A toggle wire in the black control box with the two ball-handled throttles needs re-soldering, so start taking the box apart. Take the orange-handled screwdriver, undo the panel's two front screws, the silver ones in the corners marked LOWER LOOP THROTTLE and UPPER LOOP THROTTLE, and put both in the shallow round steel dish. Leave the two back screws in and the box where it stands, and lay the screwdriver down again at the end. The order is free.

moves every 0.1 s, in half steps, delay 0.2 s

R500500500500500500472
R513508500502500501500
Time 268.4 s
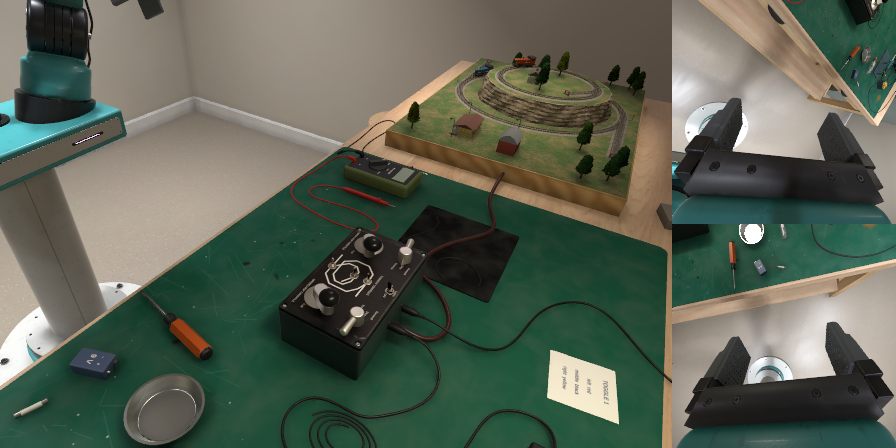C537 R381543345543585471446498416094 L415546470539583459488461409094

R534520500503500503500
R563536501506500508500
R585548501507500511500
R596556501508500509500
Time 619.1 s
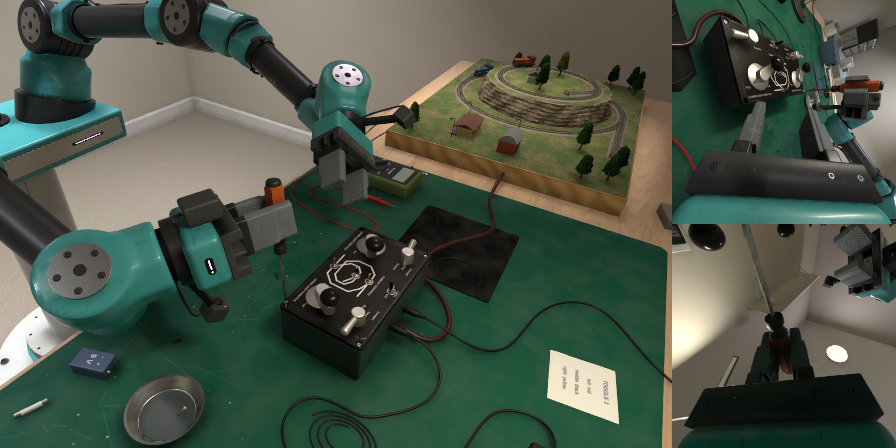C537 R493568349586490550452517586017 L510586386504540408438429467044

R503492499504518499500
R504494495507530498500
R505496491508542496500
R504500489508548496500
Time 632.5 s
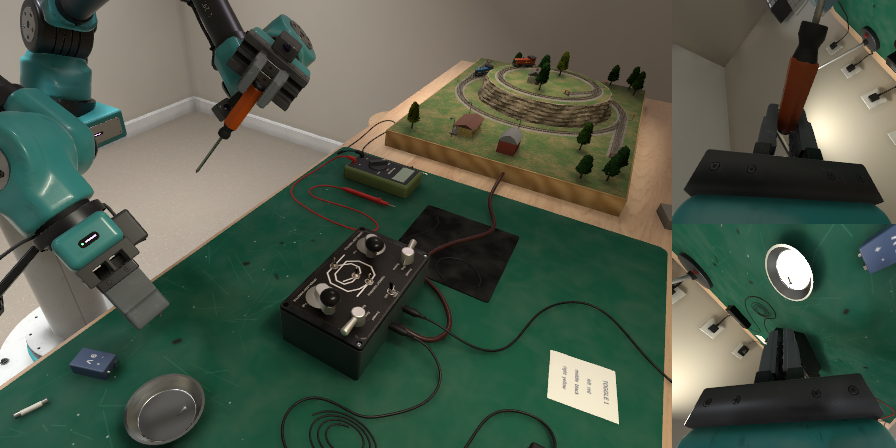C537 R459590326556578471448560561004 L483549379495493400574567492017

R506544460496490534500 L500576479511516558500
R514558469501488532500 L489594474515520565500
R515554479502492520500 L477604472519520567500
R512536489 L470596474519518560500
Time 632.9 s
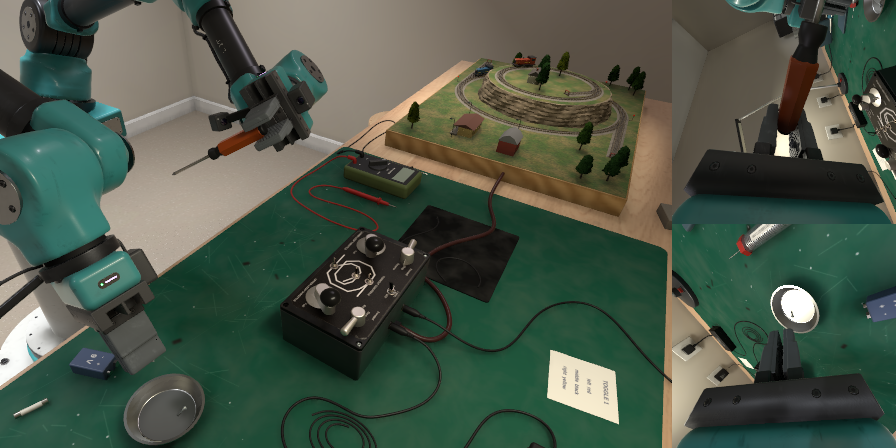C537 R460600317537588472430547554004 L482568374483497401532594492017

R506516495 L472576483517514547500
R503504499500500500500 L478552489513510531500
L489522495506506514500
L498506499501502504500
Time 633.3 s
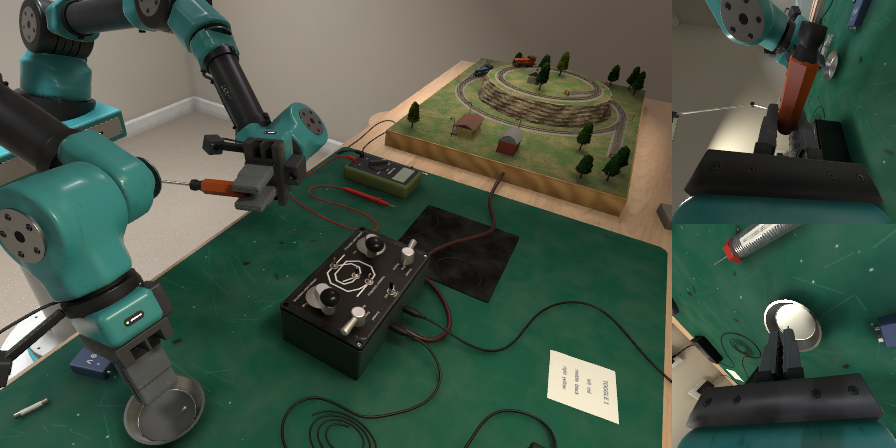C537 R461603316536589472429546554004 L477582370475500403502600500017

hold
hold
R500518500
R500534500
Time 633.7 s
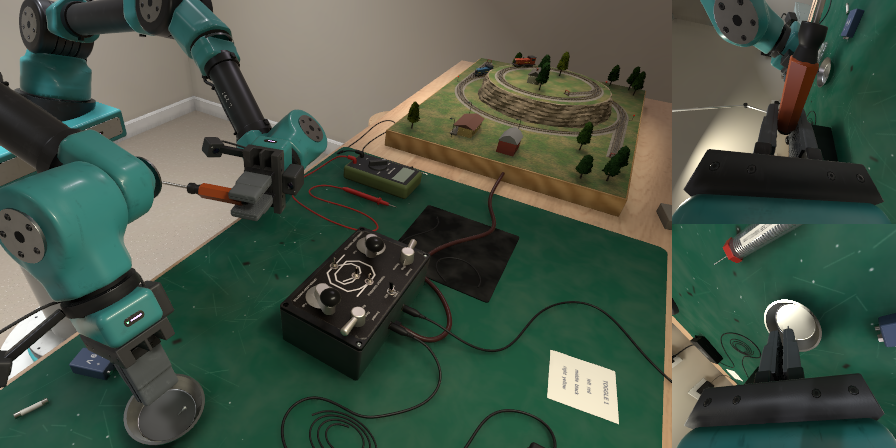C537 R461603316536589472429546554004 L477583370474500403500600500017

R500536500
R500524500
R500516500
R500510500500500500510
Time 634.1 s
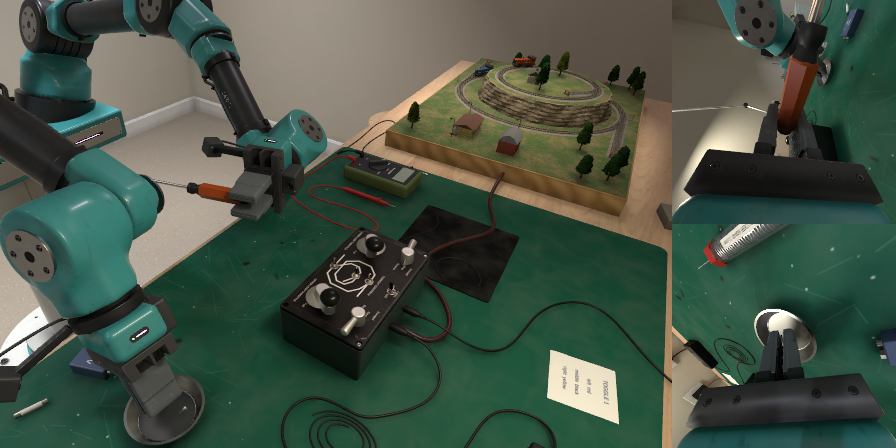C537 R461610316536589472429546554004 L477583370474500403500600500017

R500504500500500500509
hold
hold
hold
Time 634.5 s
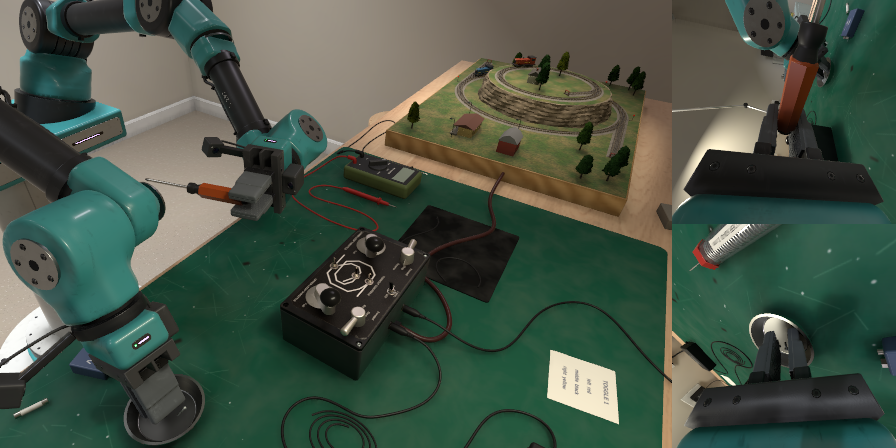C537 R461611316536589472429546554013 L477583370474500403500600500017

hold
R500480500
R500456500498498499500
R502428501493482502500
R501410504485466508531
R499406525481452513500
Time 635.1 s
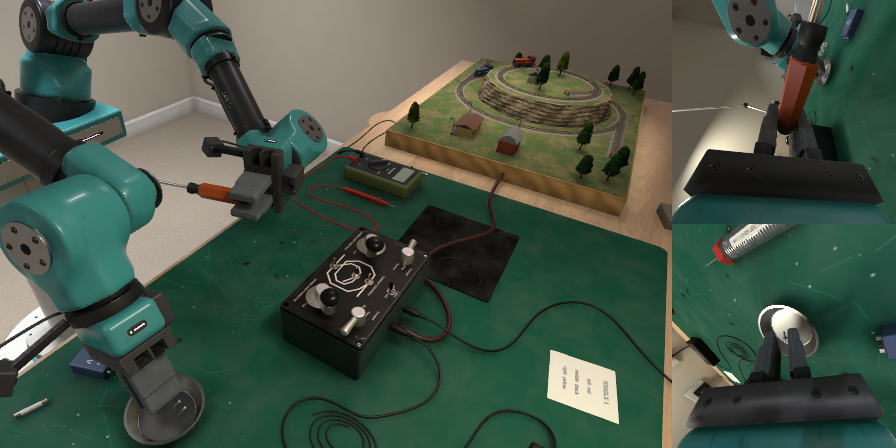C537 R461600316538588472424547545014 L477583370474500403500600500017

R495416549480442517500
R493428577481432519500
R491446596484428524500
R491456604484426524500
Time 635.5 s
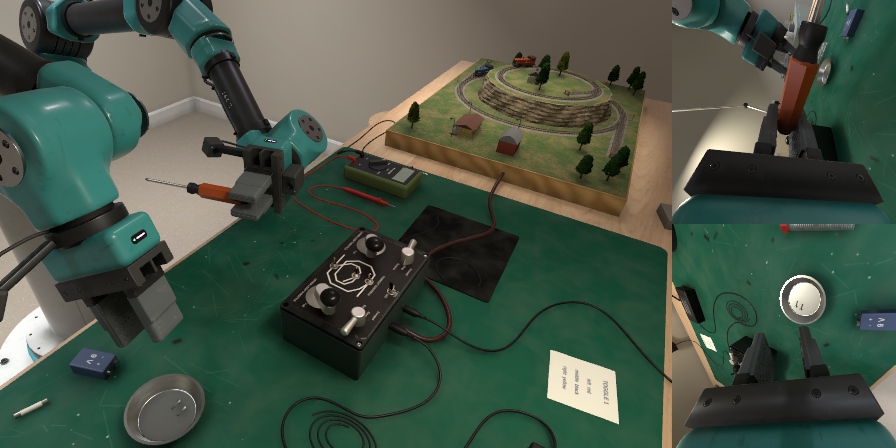C537 R460582329538589476408539498044 L477583370474500403500600500017

R489458608482422524500
R489458608483422522500
R489458608483422520500
R490460606484424518500
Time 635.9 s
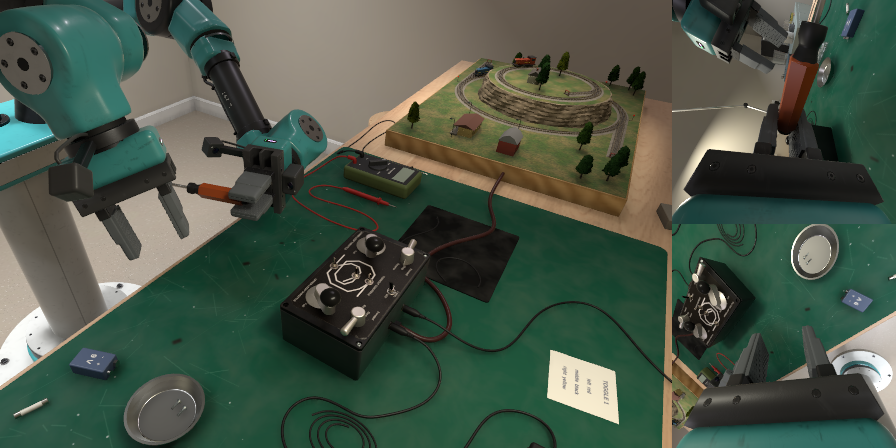C537 R458574350535592484418522448044 L477583370474500403500600500017

R493464605485424516500
R506488588488434513500
R518512569490446512500
R521526546493466508500
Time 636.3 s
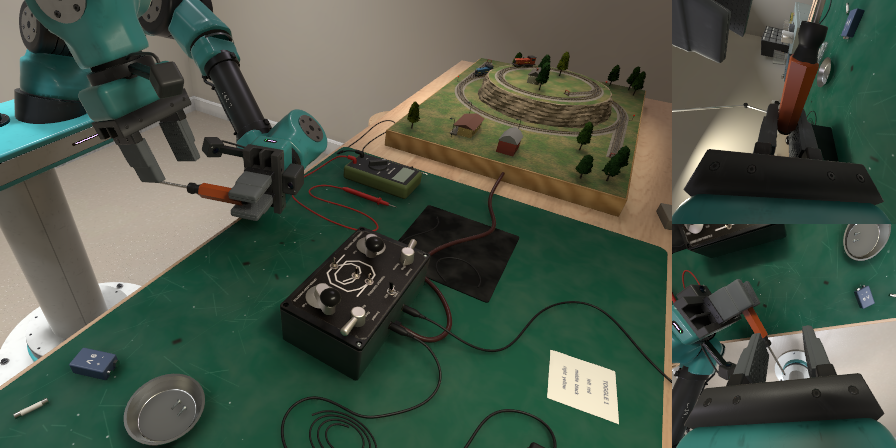C537 R456567372531594490457505410044 L477583370474500403500600500017

R516522524499486504500
R510514509
R505504504500498500500
L498500499
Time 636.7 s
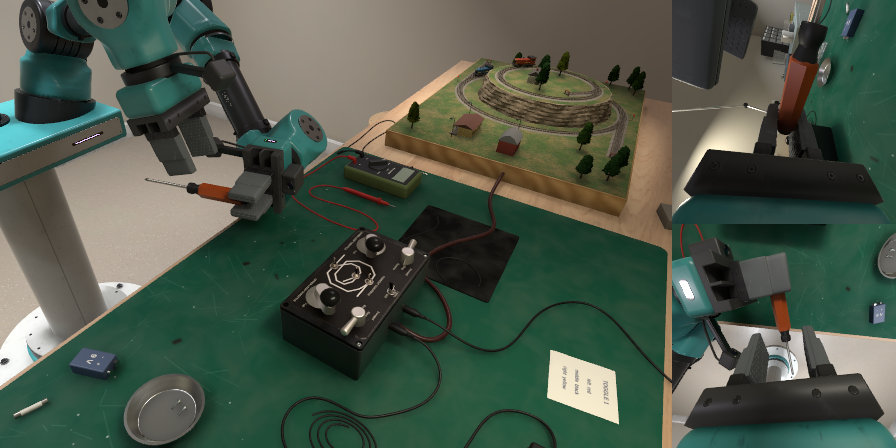C537 R460572378528596492472501404044 L477583370474500403500600500017

hold
R500502500500500500494
R501514498
R503526497
